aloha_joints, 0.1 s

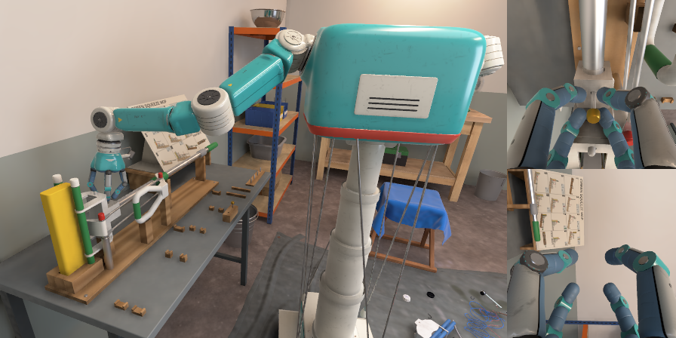R joints 73 34 -93 120 118 20 -3, 309 124 434, 3 100 -2, 71 0 70, 42, tips 0 -28 123, 28 0 123, 0 28 123, -28 0 123. L joints -50 36 66 65 50 -82 41, -219 762 190, -17 8 -98, 51 -85 -16, 20, tips 0 17 123, 16 0 123, 0 -17 123, -16 0 123. Torso joints 623. Base. Camera -920 295 584, 93 7 -37, 9 -99 4
[-0.864, 0.626, 1.144, 1.131, 0.867, -1.423, 0.708, 0.16, 0.000, 0.017, 0.123, 0.016, 0.000, 0.123, 0.000, -0.017, 0.123, -0.016, 0.000, 0.123, 1.279, 0.588, -1.616, 2.088, 2.060, 0.358, -0.045, 0.33, 0.000, -0.028, 0.123, 0.028, 0.000, 0.123, 0.000, 0.028, 0.123, -0.028, 0.000, 0.123, 0.623, 0.000, 0.000, 0.000]

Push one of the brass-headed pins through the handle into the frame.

[-0.881, 0.622, 1.131, 1.188, 0.834, -1.442, 0.755, 0.16, 0.000, 0.017, 0.123, 0.017, 0.000, 0.123, 0.000, -0.018, 0.123, -0.017, 0.000, 0.123, 1.278, 0.589, -1.615, 2.088, 2.058, 0.357, -0.044, 0.33, 0.000, -0.027, 0.123, 0.027, 0.000, 0.123, 0.000, 0.027, 0.123, -0.028, 0.000, 0.123, 0.623, 0.000, 0.000, 0.000]
